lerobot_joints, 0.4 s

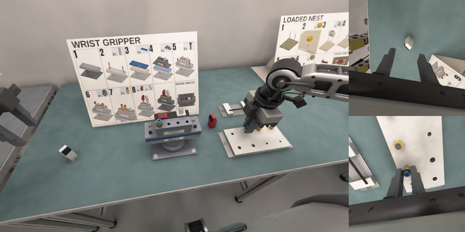R joints 70 80 -85 122 -101 80 -40, 340 -334 908, 0 0 -100, -99 12 0, 16. L joints 124 64 -121 118 -77 84 -46, 379 280 1034, 0 0 -100, 100 -9 0, 46. Torso joints 443. Base. Head -13 50. Camera 115 -18 1311, 63 -15 -76, -23 -97 0
{"right_j1.pos": 70.0, "right_j2.pos": 79.6, "right_j3.pos": -84.8, "right_j4.pos": 121.6, "right_j5.pos": -100.8, "right_j6.pos": 79.5, "right_j7.pos": -40.2, "right_grip.pos": 15, "left_j1.pos": 124.3, "left_j2.pos": 64.4, "left_j3.pos": -121.2, "left_j4.pos": 117.7, "left_j5.pos": -77.3, "left_j6.pos": 83.7, "left_j7.pos": -46.2, "left_grip.pos": 42, "t1.pos": 442.5, "forward.pos": 0.0, "left.pos": 0.0, "turn_left.pos": 0.0, "pan.pos": -13.2, "tilt.pos": 49.7}

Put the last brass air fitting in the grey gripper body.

{"right_j1.pos": 78.5, "right_j2.pos": 73.4, "right_j3.pos": -82.9, "right_j4.pos": 126.3, "right_j5.pos": -94.9, "right_j6.pos": 88.6, "right_j7.pos": -69.7, "right_grip.pos": 0, "left_j1.pos": 124.1, "left_j2.pos": 64.5, "left_j3.pos": -121.2, "left_j4.pos": 117.8, "left_j5.pos": -77.5, "left_j6.pos": 83.5, "left_j7.pos": -46.2, "left_grip.pos": 42, "t1.pos": 443.7, "forward.pos": -0.1, "left.pos": 0.0, "turn_left.pos": 0.0, "pan.pos": -13.2, "tilt.pos": 49.7}
